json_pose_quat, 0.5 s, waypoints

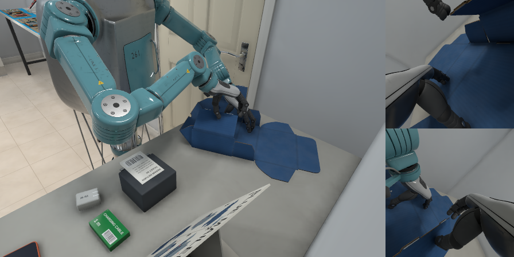R 476 -61 138, 16 7 -98, 90 40 18, 56, tips 16 12 124, 21 83 125, 4 83 125. L 499 66 15, 3 -1 -100, -96 27 -3, 96, tips 15 13 122, 21 -106 124, 4 -106 125. Base. Camera 550 -751 555, -23 78 -58, 95 30 3
{"right": {"position": [0.476, -0.061, 0.138], "rotation": [0.048, 0.542, 0.836, 0.075], "gripper": 0.056, "thumb": [0.016, 0.012, 0.124], "index": [0.021, 0.083, 0.125], "middle": [0.004, 0.083, 0.125]}, "left": {"position": [0.499, 0.066, 0.015], "rotation": [0.012, -0.602, 0.798, -0.012], "gripper": 0.096, "thumb": [0.015, 0.013, 0.122], "index": [0.021, -0.106, 0.124], "middle": [0.004, -0.106, 0.125]}, "base": [0.000, 0.000, 0.000]}

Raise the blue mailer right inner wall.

{"right": {"position": [0.477, -0.066, 0.169], "rotation": [0.047, 0.541, 0.836, 0.075], "gripper": 0.057, "thumb": [0.015, 0.010, 0.124]}, "left": {"position": [0.496, 0.067, 0.002], "rotation": [0.008, -0.602, 0.799, -0.006], "gripper": 0.089, "thumb": [0.015, 0.008, 0.122], "index": [0.021, -0.106, 0.125], "middle": [0.006, -0.098, 0.127]}}
